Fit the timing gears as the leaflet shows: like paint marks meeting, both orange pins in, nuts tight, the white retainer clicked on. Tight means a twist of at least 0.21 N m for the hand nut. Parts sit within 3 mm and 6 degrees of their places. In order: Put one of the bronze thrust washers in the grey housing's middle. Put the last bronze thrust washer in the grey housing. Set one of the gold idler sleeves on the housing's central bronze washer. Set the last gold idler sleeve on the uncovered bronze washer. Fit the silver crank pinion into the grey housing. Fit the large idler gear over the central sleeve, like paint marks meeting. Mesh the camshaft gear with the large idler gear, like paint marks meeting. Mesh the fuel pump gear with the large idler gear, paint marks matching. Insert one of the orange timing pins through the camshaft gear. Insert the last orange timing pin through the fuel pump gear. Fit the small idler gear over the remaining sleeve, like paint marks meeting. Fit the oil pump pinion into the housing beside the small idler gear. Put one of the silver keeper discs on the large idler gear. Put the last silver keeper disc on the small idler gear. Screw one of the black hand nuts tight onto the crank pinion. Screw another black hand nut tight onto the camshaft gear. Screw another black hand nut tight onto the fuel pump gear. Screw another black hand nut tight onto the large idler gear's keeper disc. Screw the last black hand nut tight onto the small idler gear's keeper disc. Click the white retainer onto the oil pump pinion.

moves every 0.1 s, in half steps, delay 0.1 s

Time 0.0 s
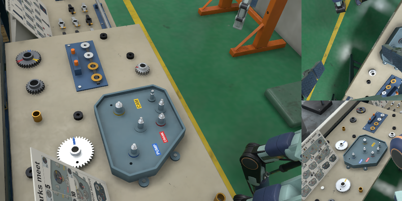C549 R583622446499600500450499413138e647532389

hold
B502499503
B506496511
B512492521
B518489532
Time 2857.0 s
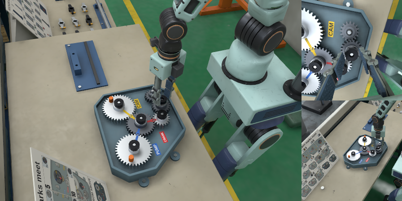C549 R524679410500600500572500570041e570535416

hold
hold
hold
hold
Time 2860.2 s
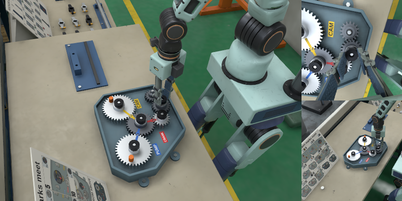C549 R524679410500600500572500570033e570535416

hold
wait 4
R500500500500500500478
hold
hold
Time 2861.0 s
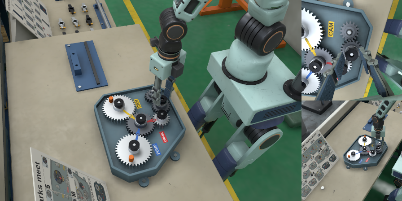C549 R524679410500600500572500570038e570535416

hold
hold
hold
hold
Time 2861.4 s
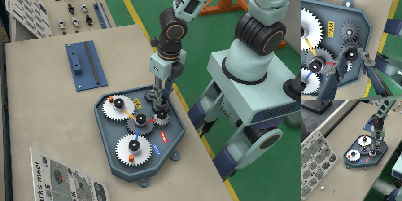C549 R524679410500600500572500570031e570535416

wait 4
R500500500500500500514
R500500500500500500509
hold
hold
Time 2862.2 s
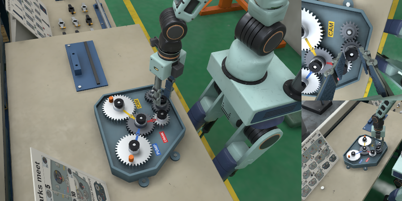C549 R524679410500600500572500570041e570535416

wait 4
R500500500500500500478
hold
hold
hold
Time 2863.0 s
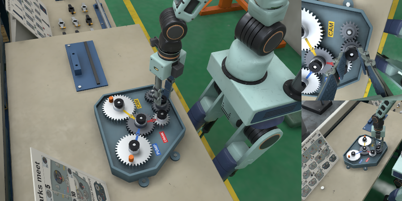C549 R524679410500600500572500570032e570535416

hold
hold
hold
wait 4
R500500500500500500515
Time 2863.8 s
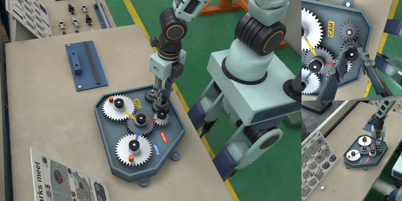C549 R524679410500600500572500570031e570535416

R500500500500500500509
hold
hold
hold
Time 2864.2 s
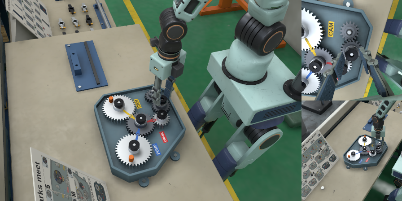C549 R524679410500600500572500570041e570535416

hold
hold
hold
R500500500500500500478
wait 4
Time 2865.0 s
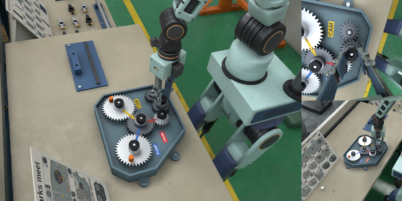C549 R524679410500600500572500570032e570535416

hold
hold
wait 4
R500500500500500500514
R500500500500500500509
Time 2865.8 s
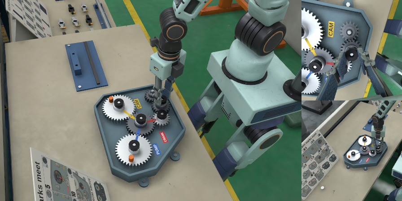C549 R524679410500600500572500570031e570535416

hold
hold
hold
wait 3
R500500500500500500478
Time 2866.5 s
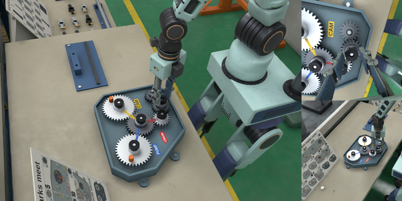C549 R524679410500600500572500570040e570535416

hold
hold
hold
hold
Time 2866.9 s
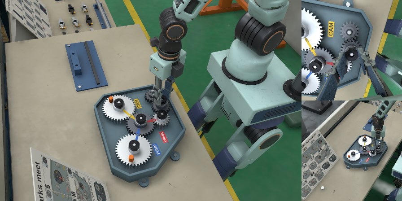C549 R524679410500600500572500570032e570535416

hold
hold
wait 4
R500500500500500500514
R500500500500500500509
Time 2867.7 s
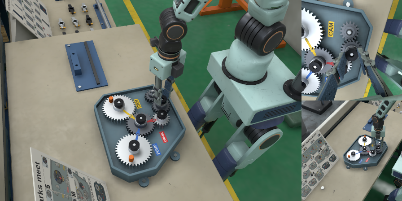C549 R524679410500600500572500570031e570535416

hold
hold
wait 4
R500500500500500500478
hold
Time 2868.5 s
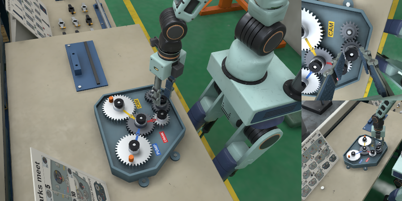C549 R524679410500600500572500570040e570535416

hold
hold
hold
hold
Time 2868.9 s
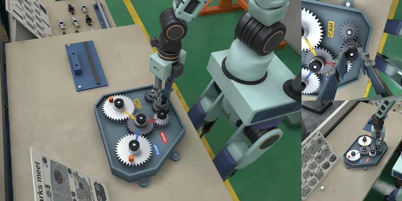C549 R524679410500600500572500570031e570535416

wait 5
R500500500500500500515
R500500500500500500509
hold
hold
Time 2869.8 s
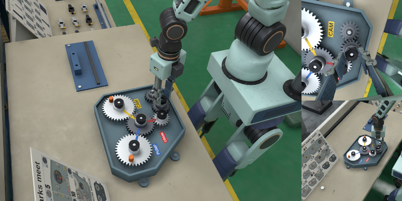C549 R524679410500600500572500570041e570535416

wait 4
R500500500500500500478
hold
hold
hold
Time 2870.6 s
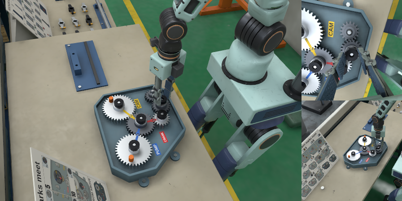C549 R524679410500600500572500570032e570535416

hold
hold
hold
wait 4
R500500500500500500514
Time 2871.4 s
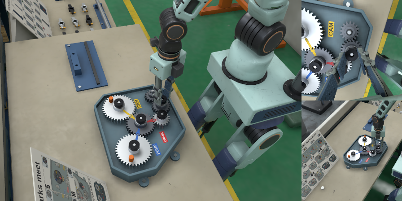C549 R524679410500600500572500570031e570535416

R500500500500500500509
hold
hold
hold
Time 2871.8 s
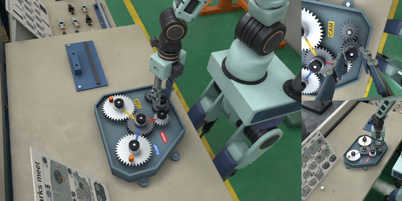C549 R524679410500600500572500570041e570535416

hold
hold
hold
R500500500500500500478
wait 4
